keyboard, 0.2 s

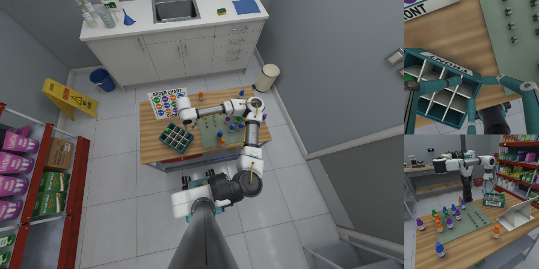R -100 904 403, 0 100 -1, 79 -1 -61, 41, tips 0 -27 199, 23 14 199, -24 14 199. Base. Camera 1854, 0 93 37, 100 0 0

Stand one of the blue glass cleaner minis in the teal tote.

> d48 f1 s3 e1
